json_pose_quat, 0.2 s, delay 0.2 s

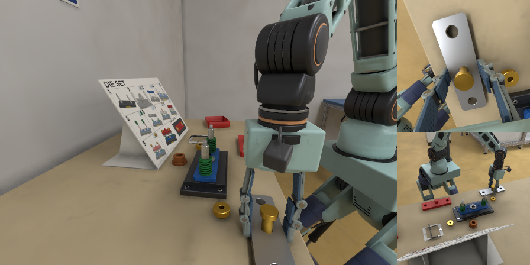R 431 229 23, 0 0 -100, 97 -23 0, 55. Base. Camera 565 467 272, -7 -95 -30, -100 7 -1
{"arm": {"position": [0.431, 0.229, 0.023], "rotation": [0.000, 0.786, 0.619, 0.000], "gripper": 0.055}, "base": [0.000, 0.000, 0.000]}

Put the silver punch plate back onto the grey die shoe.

{"arm": {"position": [0.432, 0.226, 0.079], "gripper": 0.046}}
